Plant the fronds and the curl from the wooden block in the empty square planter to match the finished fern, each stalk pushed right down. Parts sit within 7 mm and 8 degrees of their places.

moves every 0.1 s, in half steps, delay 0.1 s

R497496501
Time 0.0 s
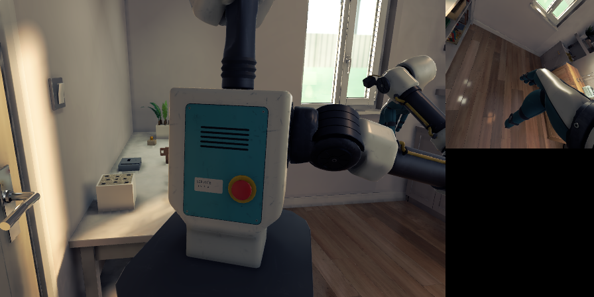C515 R624551474500600500526500597096t515488623i521606624m504606625r487607622l472604602e628555389

Rt500499499i500502499
Rt500492497i500509496m500505498r500503499
Rt498485492i500517490m500513493r500510495l499505497
Rt499480487i500522484m500520486r500515490l499511492
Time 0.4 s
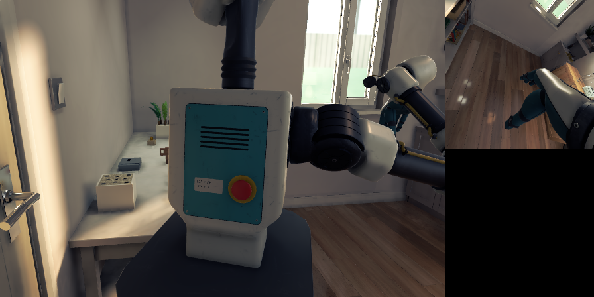C515 R624552474500600500526500597096t515480620i521612621m504612623r487611620l472606602e628555390

Rt500484487i500517488m500514489r500516488l498517485
Rt500491492i500510490m500510491l499513488
Rt501496495i500504495m500506495r500508493
Rr500506495l499504495
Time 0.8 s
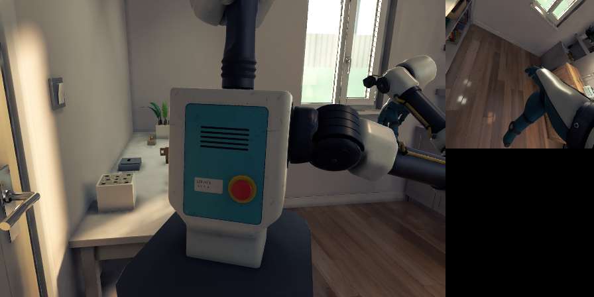C515 R624551474500600500526500597096t514464607i521630608m504629610r487627608l470622588e628555390

Rl499503496
R500504506500498500500
R508518519499494502500
R519538533497490501500
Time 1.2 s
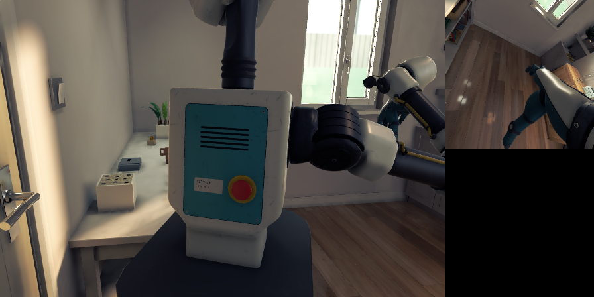C515 R625553475499600500524500597096t515464606i521630607m504630608r487631604l470623586e628557391

R528556545497486501500
R534568551496484499500
R539574550494484498500
R539574550493484496500
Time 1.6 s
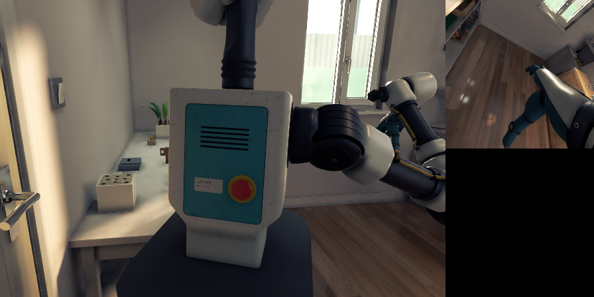C515 R631566484499600497514503599096t515464606i521630607m504630608r487631604l470623586e620570403

R537572548493482496500
R530566543493482496500
R523556534493484496500
R510538522495488496500
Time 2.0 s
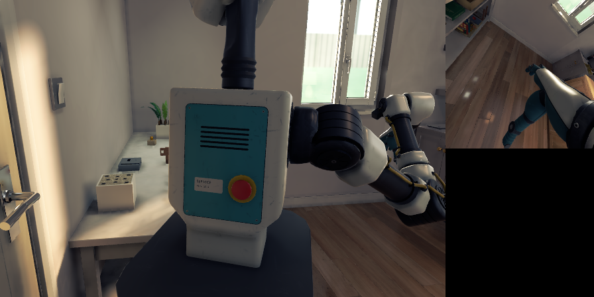C515 R638579493501600492503508600096t515464606i521630607m504630608r487631604l470623586e613577415

R503516509
hold
hold
hold
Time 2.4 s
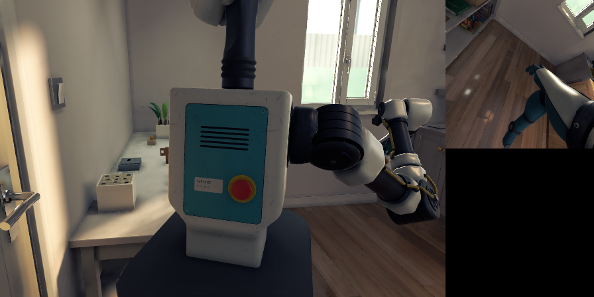C515 R639582494502600491500509600096t515464606i521630607m504630608r487631604l470623586e611577416

R496496499
hold
R494494498
R494492498
R494492498
hold
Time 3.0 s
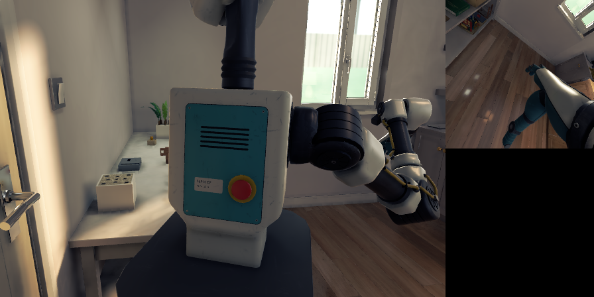C515 R638581494502600491501509600096t515464606i521630607m504630608r487631604l470623586e611577416

R496496499
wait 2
R497488497e500492500
R497472497e497476501
R499450497e495458503
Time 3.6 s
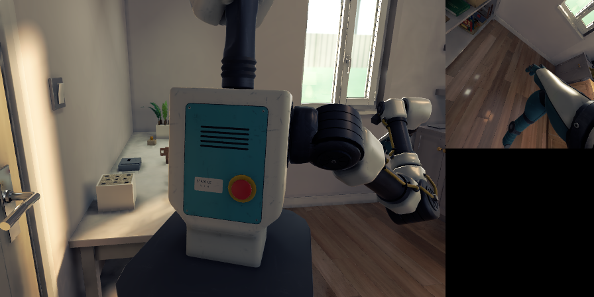C515 R638580494502600491501509600096t515464606i521630607m504630608r487631604l470623586e611576417

R498438499e492446506
R496438499e491444508
R496446499e491448503
R498454499e491452501
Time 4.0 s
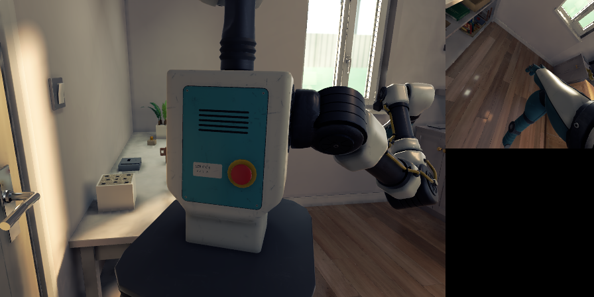C515 R638568494502600491501509600096t515464606i521630607m504630608r487631604l470623586e609566418

R498462499e492456499
R498474499e491462495
R498490499
hold
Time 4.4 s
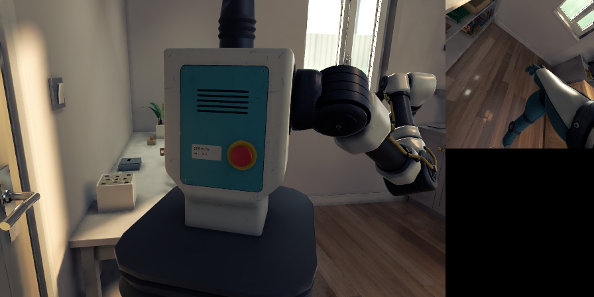C515 R638563494502600491501509600096t515464606i521630607m504630608r487631604l470623586e607559418

hold
hold
hold
hold
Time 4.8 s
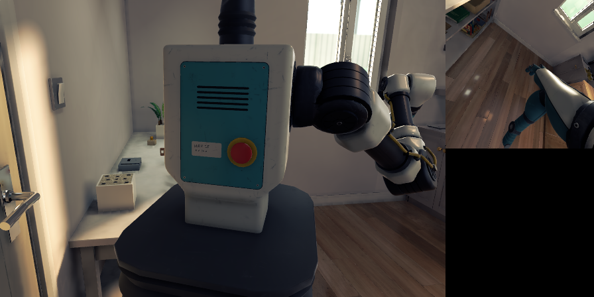C515 R638564494502600491501509600096t515464606i521630607m504630608r487631604l470623586e607559418

B499500505
B498499516
B496498529
B494497540
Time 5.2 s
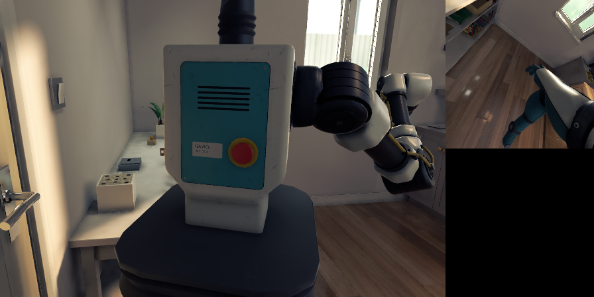C515 R634564499503600491496509600096t515464606i521630607m504630608r487631604l470623586e606559421

B492497550
B491496560
B490495567
B489494574
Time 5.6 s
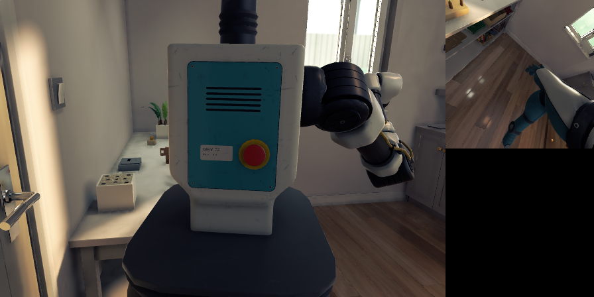C515 R614564515504600491480509598096t515464606i521630607m504630608r487631604l470623586e600559434

B488494578
B488494579
B488495580
B488495578
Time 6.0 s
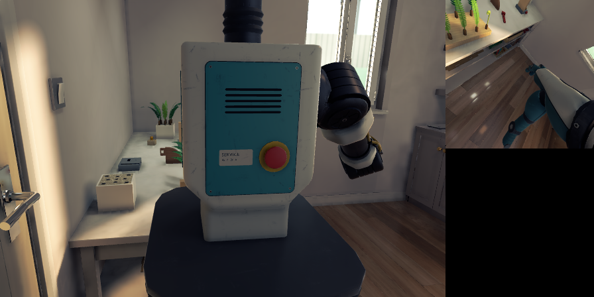C515 R584564532506600493458509590096t515464606i521630607m504630608r487631604l470623586e588559450

B489495573
B490495568
B491495560
B492496551
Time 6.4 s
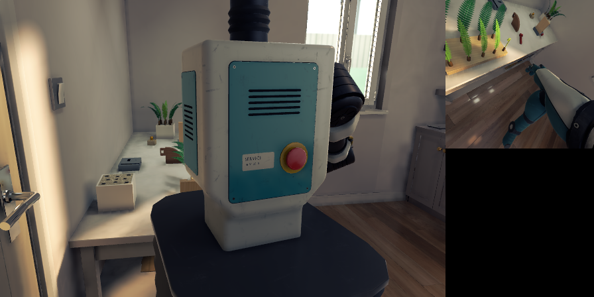C515 R554564541508600494441509580096t515464606i521630607m504630608r487631604l470623586e575559461

B494497540
B496498528
B498499516
B499500508
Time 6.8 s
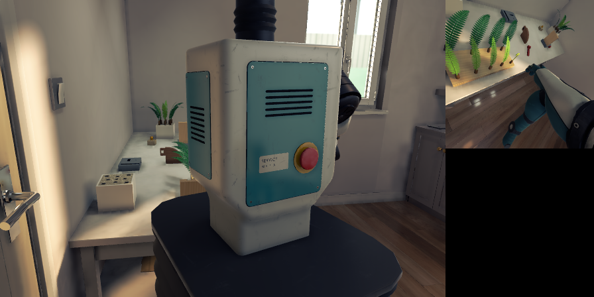C515 R541564543508600495434509574096t515464606i521630607m504630608r487631604l470623586e569559466

B499501510
B497501520
B494502533
B492502545
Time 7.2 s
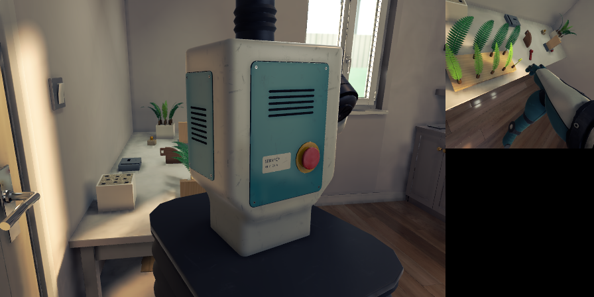C515 R531564543508600495430509570096t515464606i521630607m504630608r487631604l470623586e564559467

B491503556
B490503564
B489504570
B488503576
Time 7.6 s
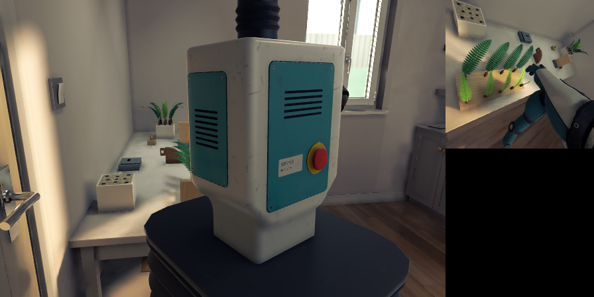C515 R502564539509600497418509557096t515464606i521630607m504630608r487631604l470623586e547559471

B487503580
B487504581
B487504579
B488503575
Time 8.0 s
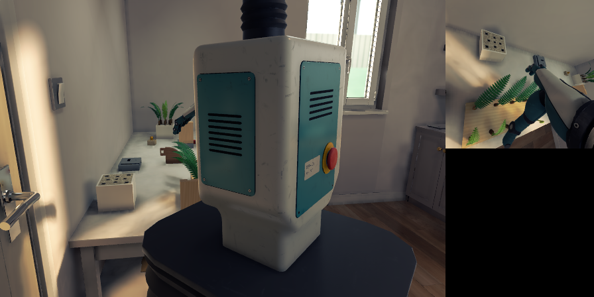C515 R465564527510600499407509536096t515464606i521630607m504630608r487631604l470623586e525559472

B489503571
B490503564
B491503555
B493502545
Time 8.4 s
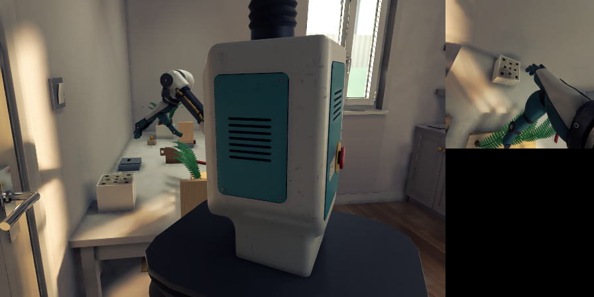C515 R437564512510600501402509518096t515464606i521630607m504630608r487631604l470623586e507559468

B495502535
B496501522
B498501510
hold
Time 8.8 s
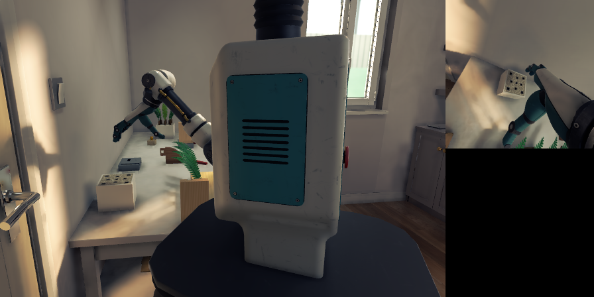C515 R428564504510600501401509511096t515464606i521630607m504630608r487631604l470623586e500559466

hold
hold
hold
hold
R506506500503498499500
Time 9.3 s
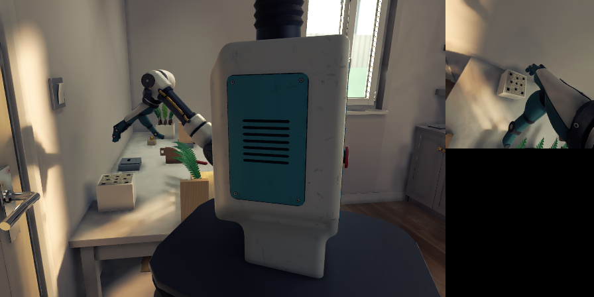C515 R428564504509600501401509511096t515464606i521630607m504630608r487631604l470623586e500559466

R511518506504494495500
R517536514507488492500
R521542521509486490500
R522542524511486491500
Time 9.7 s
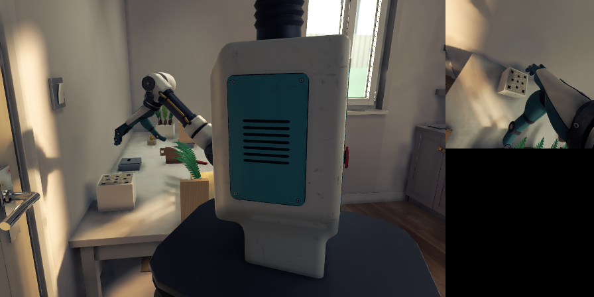C515 R430569506513599505401513506096t515464606i521630607m504630608r487631604l470623586e502560466

R521530521508488494500
R513516511506492495500
hold
hold
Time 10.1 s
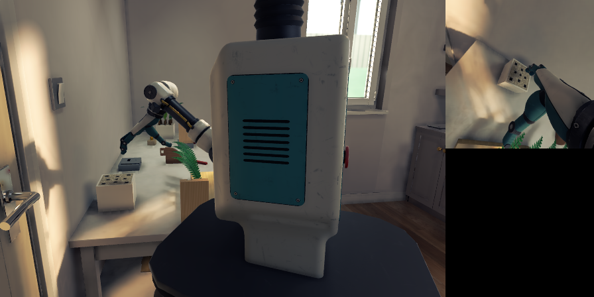C515 R433575510516598510401517500096t515464606i521630607m504630608r487631604l470623586e504561466

hold
R501496498 B501500500
B506503500
B517507500
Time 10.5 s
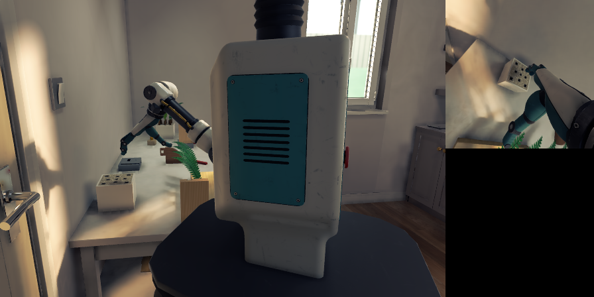C515 R433575510517598511401517500096t515464606i521630607m504630608r487631604l470623586e503561466

B528511500
B535513500
B537515500
B533513500
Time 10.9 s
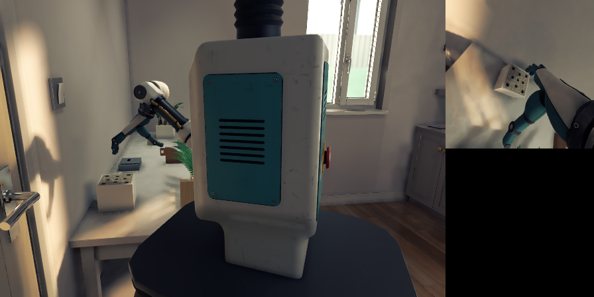C515 R420575510517598511401517500096t515464606i521630607m504630608r487631604l470623586e489561465

B526510500
B514505500
hold
hold
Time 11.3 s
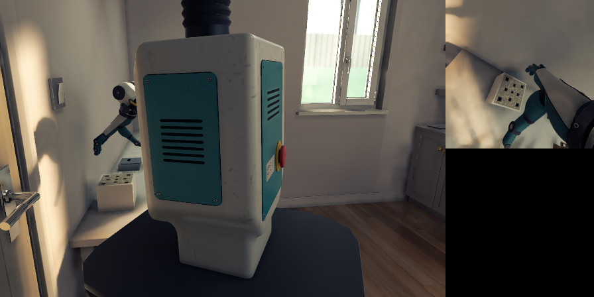C515 R409575510517598511401517500096t515464606i521630607m504630608r487631604l470623586e483561466

hold
hold
hold
hold
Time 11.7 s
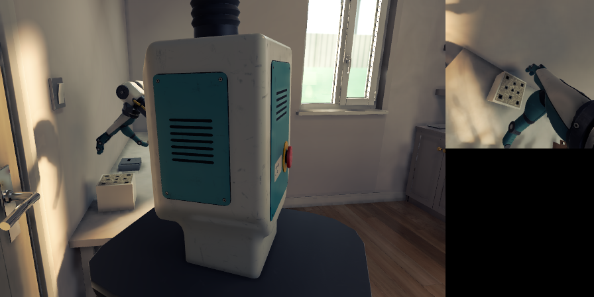C515 R411575510516598511401517500096t515464606i521630607m504630608r487631604l470623586e482561466

hold
hold
hold
hold
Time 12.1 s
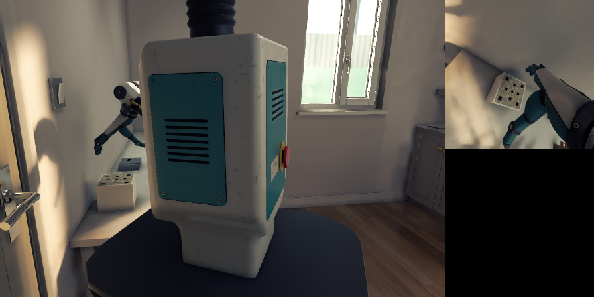C515 R411575510517598511401517500096t515464606i521630607m504630608r487631604l470623586e482561466

hold
R495510503503496499500
R487524508507490498500
R478546516509484497500
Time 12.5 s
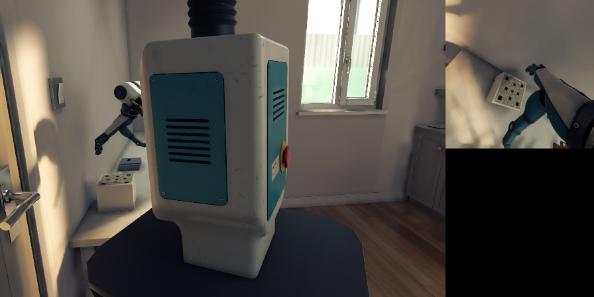C515 R410576511517598512401517499096t515464606i521630607m504630608r487631604l470623586e480562465

R472558521512482495500
R472558521512482495500
R476544516512486495500
R485526508509490497500
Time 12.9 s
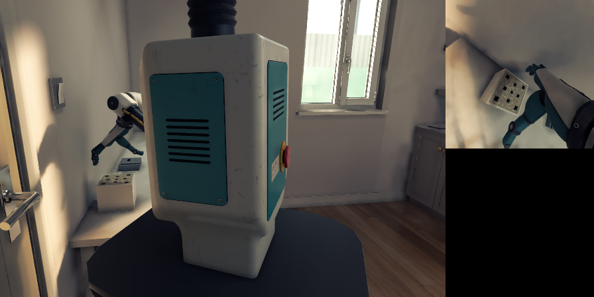C515 R405587515518596520403521489096t515464606i521630607m504630608r487631604l470623586e474563461

R493514502
R498504499502496501500
hold
R501496498
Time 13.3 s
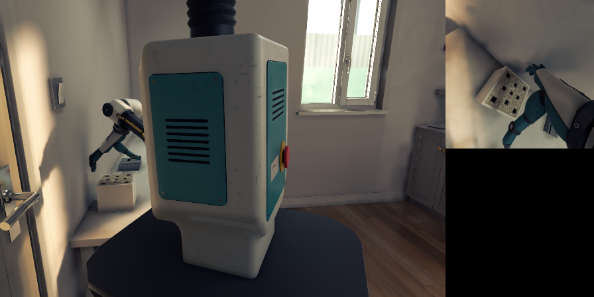C515 R403590516518595524404522486096t515464606i521630607m504630608r487631604l470623586e472563460

hold
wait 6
R501510498
R501528498
R501548496
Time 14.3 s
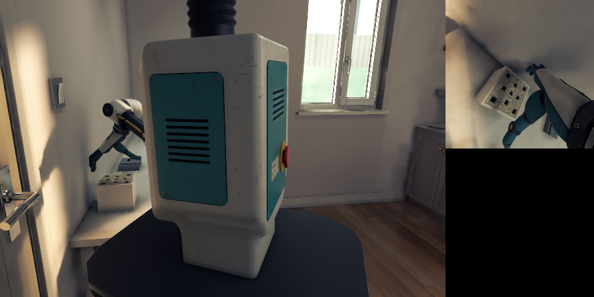C515 R403592516518595524404522485096t515464606i521630607m504630608r487631604l470623586e473563459

R501556496503502499500
R499552497
R499542497
R501526498
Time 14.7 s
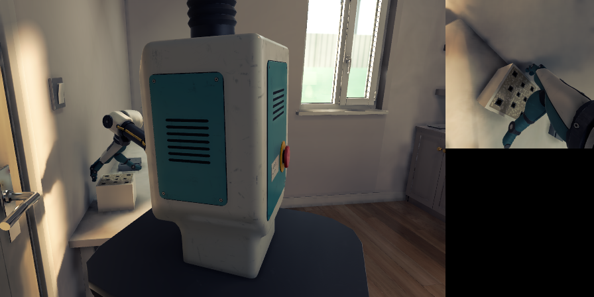C515 R403602516519595524404523486096t515464606i521630607m504630608r487631604l470623586e473566457

R503516497
hold
hold
hold
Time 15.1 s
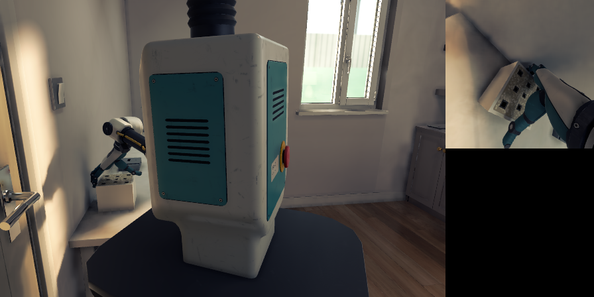C515 R403606516519595525404522486096t515464606i521630607m504630608r487631604l470623586e473567456

R507496498
R515496500
R527496502
R532496504
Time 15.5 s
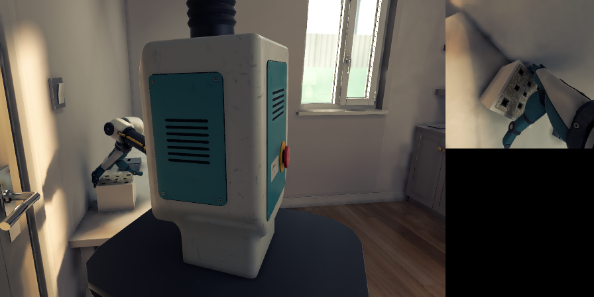C515 R405606517518595525403522486096t515464606i521632605m504631608r487631604l470623586e476568457

R538496506
R546496508i500495504
R549498509i500493506m500496502r500497502
R551502510i500492507m500495502
